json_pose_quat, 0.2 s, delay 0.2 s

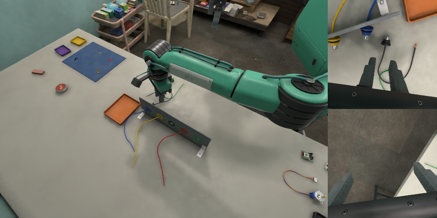R 547 -97 225, 0 0 -100, 0 100 0, 110. L 765 196 54, 1 -1 -100, 48 -88 1, 24. Camera 728 624 589, 3 -56 -82, -100 -3 -1
{"right": {"position": [0.547, -0.097, 0.225], "rotation": [0.001, 0.000, -1.000, 0.000], "gripper": 0.110}, "left": {"position": [0.765, 0.196, 0.054], "rotation": [0.005, 0.969, 0.248, 0.005], "gripper": 0.024}}

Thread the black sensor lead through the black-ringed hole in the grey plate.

{"right": {"position": [0.548, -0.097, 0.225]}, "left": {"position": [0.768, 0.196, 0.048], "rotation": [0.005, 0.970, 0.244, 0.005], "gripper": 0.014}}
